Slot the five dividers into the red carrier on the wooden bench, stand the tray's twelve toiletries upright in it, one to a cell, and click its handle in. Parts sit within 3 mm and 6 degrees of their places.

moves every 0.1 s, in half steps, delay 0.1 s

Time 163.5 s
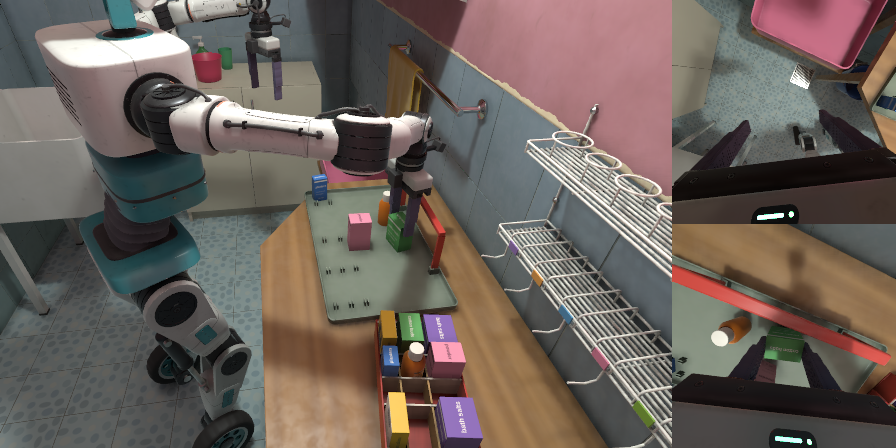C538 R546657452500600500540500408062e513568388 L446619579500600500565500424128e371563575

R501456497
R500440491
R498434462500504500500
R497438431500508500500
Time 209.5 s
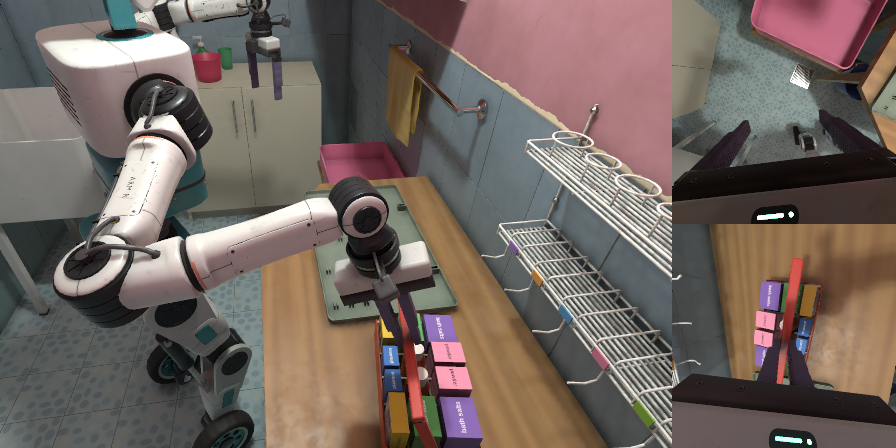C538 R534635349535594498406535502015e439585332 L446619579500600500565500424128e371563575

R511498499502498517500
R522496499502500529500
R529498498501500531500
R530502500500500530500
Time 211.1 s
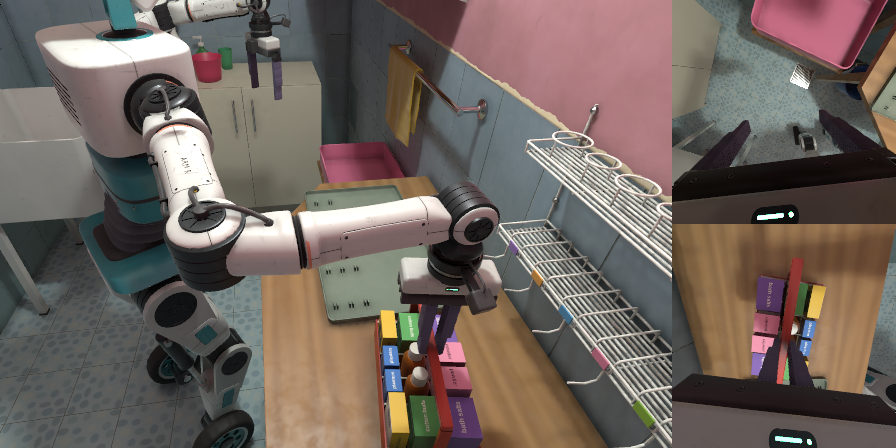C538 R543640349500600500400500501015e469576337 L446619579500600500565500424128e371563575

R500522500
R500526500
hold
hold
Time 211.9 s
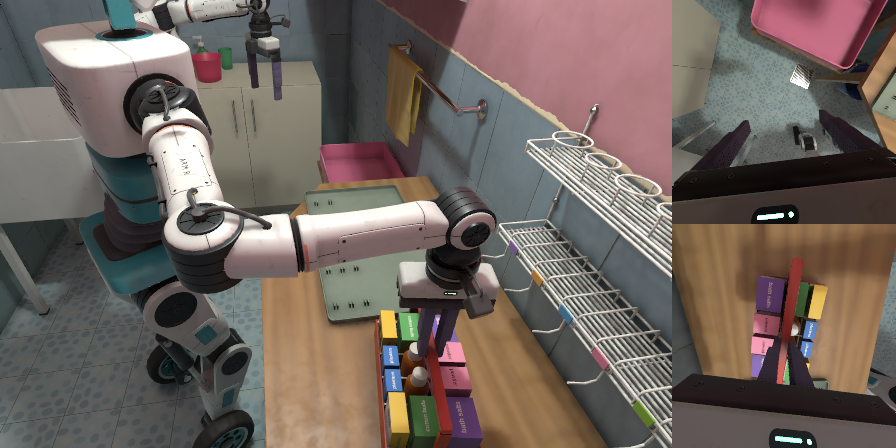C538 R543641349501600500400501501015e468576336 L446619579500600500565500424128e371563575

hold
hold
hold
R498498501
hold
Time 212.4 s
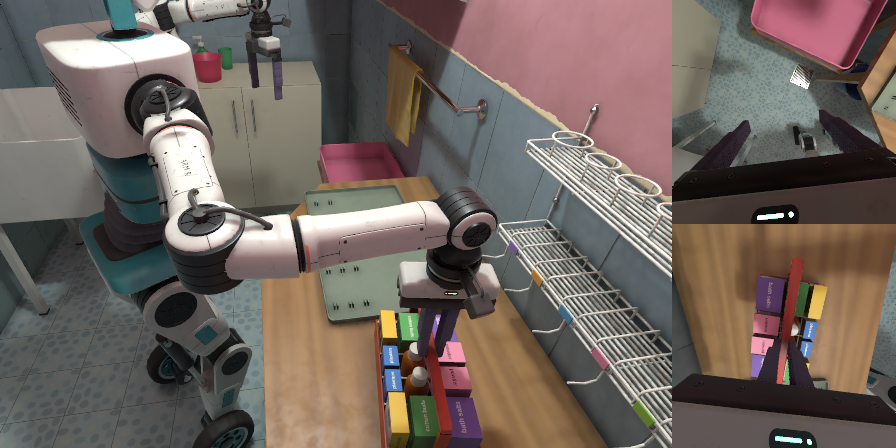C538 R543641349501600500400501501015e468576336 L446619579500600500565500424128e371563575

hold
hold
R500498500
hold
hold
hold
R500498500500500500535
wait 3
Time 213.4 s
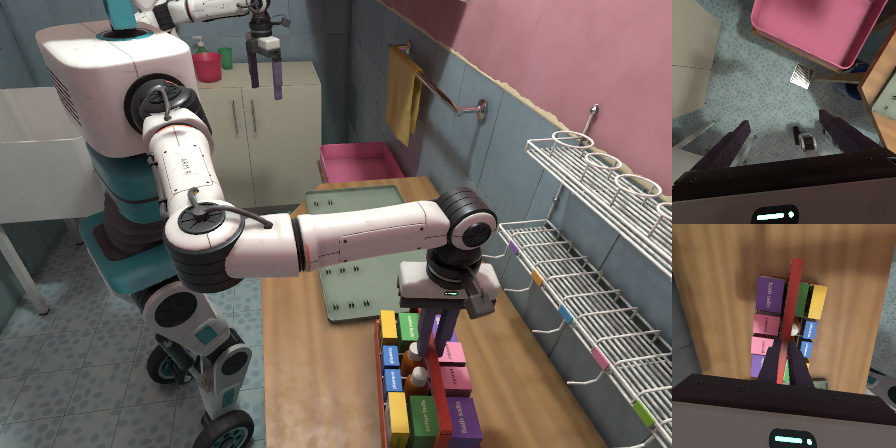C538 R543641349501600500400501501015e468576337 L446619579500600500565500424128e371563575

R498500501
hold
hold
R500492500
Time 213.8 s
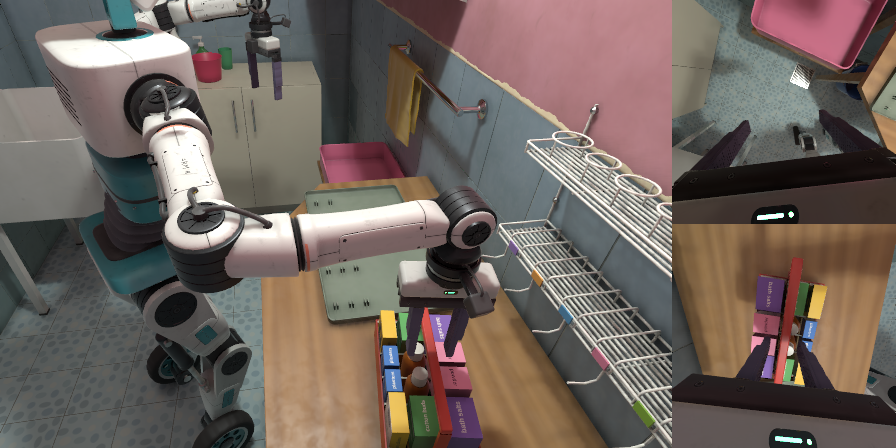C538 R543641349501600500400501501050e468576336 L446619579500600500565500424128e371563575

R496476502
R488460507
R474448514
R456438523
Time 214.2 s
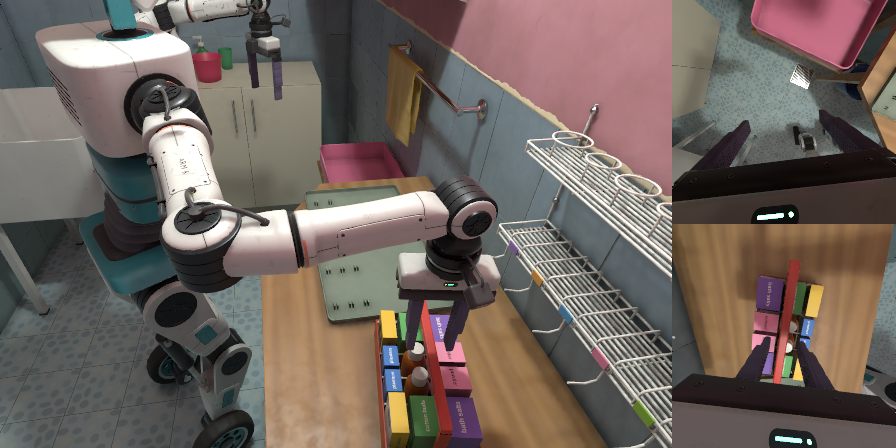C538 R541634350501600500400501501050e466575336 L446619579500600500565500424128e371563575

R440432532e466490487
R434436537e463470486
R434444537e461454487 Le500500500
R446458531502500504500e466456491
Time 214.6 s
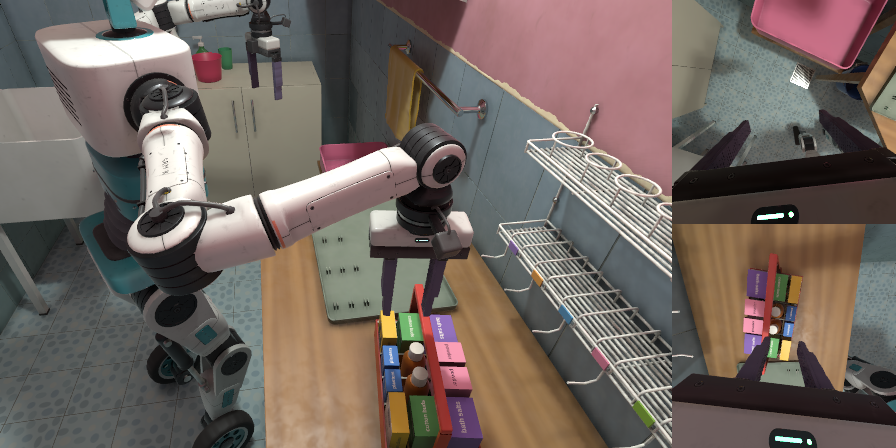C538 R528620357501600499400501501050e458570333 L446619579500600500565500424128e371562575

R461470521e478462496
R478482514e486470499
Re493484499
hold
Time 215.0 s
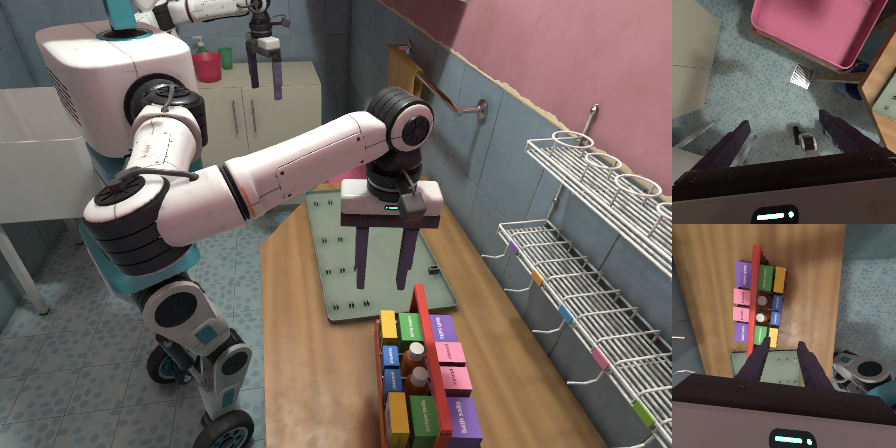C538 R521614361500600500400500501050e454564332 L446619579500600500565500424128e371563575

R500500500
hold
hold
hold
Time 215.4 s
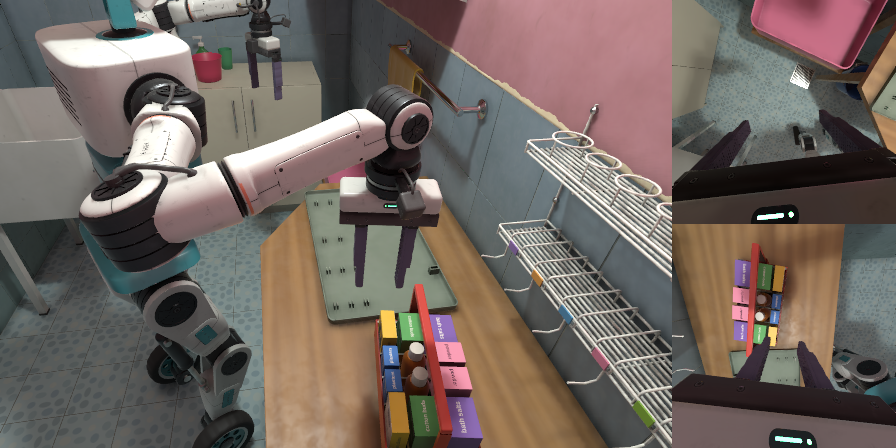C538 R521614361500600500400500501050e454564332 L446619579500600500565500424128e371563575

hold
hold
hold
hold
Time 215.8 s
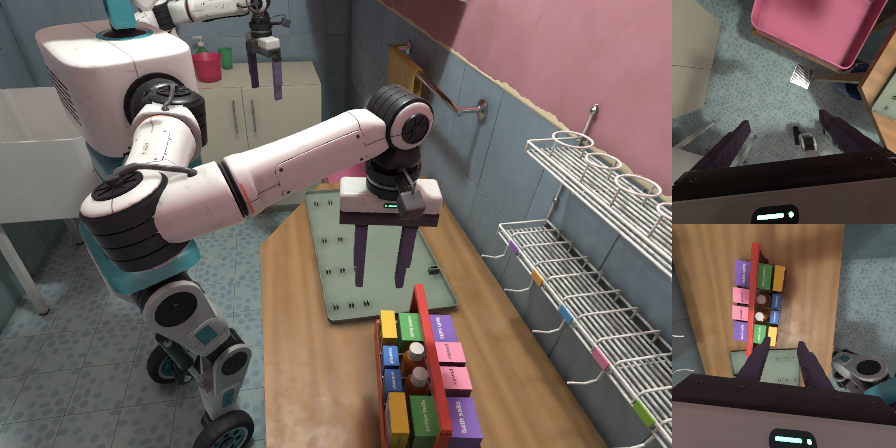C538 R521614361500600500400500501050e454564332 L446619579500600500565500424128e371563575

hold
hold
hold
hold
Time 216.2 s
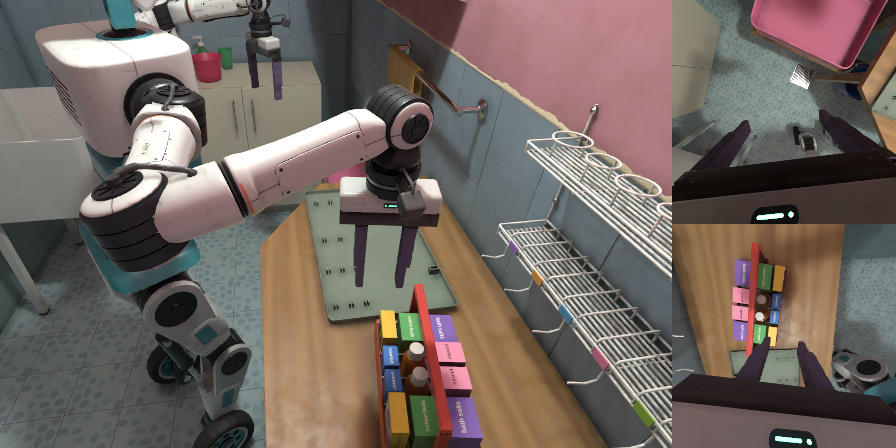C538 R521614361500600500400500501050e454564332 L446619579500600500565500424128e371563575

done
